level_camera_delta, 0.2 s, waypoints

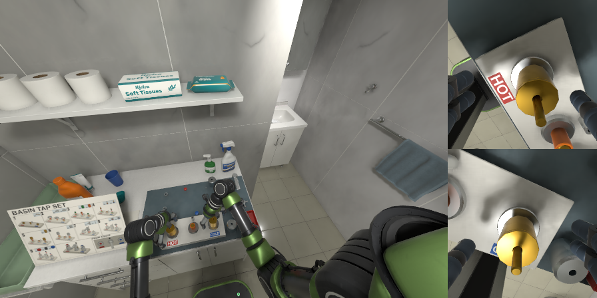R -53 783 307, -1 100 1, 77 0 64, 100, tips 0 -59 146, 12 58 147, -12 58 147. L -265 784 248, 0 100 0, 33 0 94, 100, tips 0 59 145, 12 -58 147, -12 -57 147. Base. Camera 1792, 0 69 73, 100 0 0

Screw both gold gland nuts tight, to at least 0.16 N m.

R496500494500496500501t500500500i500500500m500499500 L502501510500478500500t500500500i500500500m500500500 B500500500
